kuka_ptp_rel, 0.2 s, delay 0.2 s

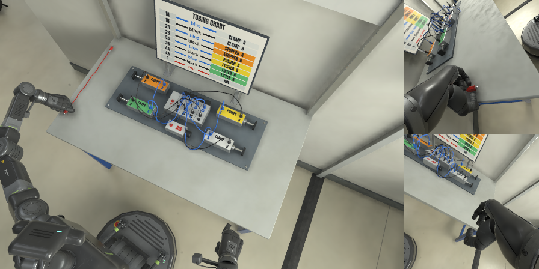R joints 104 98 -75 126 99 -71 23, 361 -360 1025, -2 18 -98, 98 17 1, 13, tips 17 27 107, 17 67 108, 6 44 74, -10 40 66, -21 38 60. L joints 57 73 -51 42 119 -84 -101, 422 628 816, 8 4 -100, -49 87 0, 12, tips 17 -28 106, 18 -66 107, 7 -44 74, -10 -40 66, -22 -39 59. Torso joints 232. Base. Camera 319 -298 2094, 29 20 -93, 57 -82 0

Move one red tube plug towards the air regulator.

R: GRIP(13.1)
L: GRIP(4.3)
L: SET_index({index_x 1.2, index_y 2.7, index_z 0.3})
